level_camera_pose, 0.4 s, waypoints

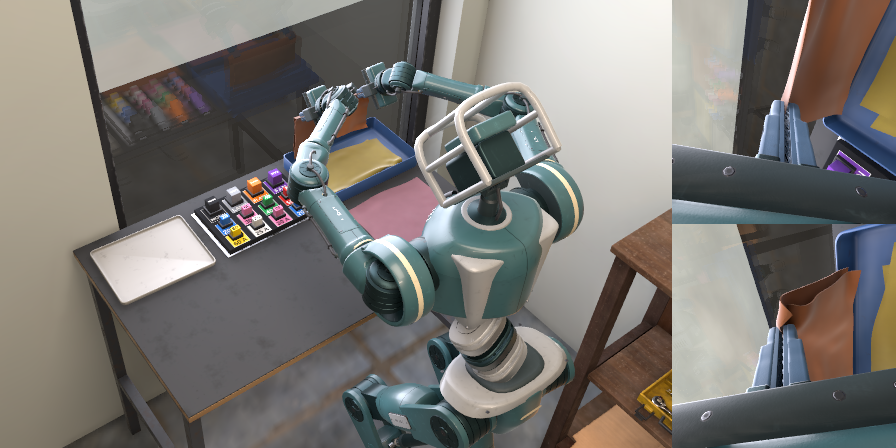R 112 1325 1868, -45 67 59, 40 74 -54, 2. L -40 1322 1753, -45 67 59, 40 74 -53, 2. Base. Camera 1493, 2 70 71, 100 -3 0
R528831717455567559540574446002 L490831688455567559540574447002 B500500500

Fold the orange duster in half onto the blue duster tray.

R528831717455567559539575446000 L490830688455567559540575447000
